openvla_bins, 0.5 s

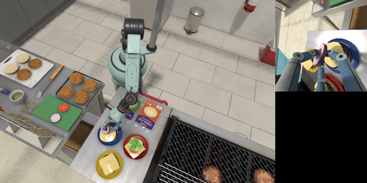R -182 213 1040, -60 73 32, 50 3 86, 11, tips 0 -16 147, 10 6 146, -10 6 146. Base. Camera 1121, 5 -54 -84

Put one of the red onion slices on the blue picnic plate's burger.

132 149 158 130 125 122 26 128 126 128 131 130 128 125 130 128 128 128 128
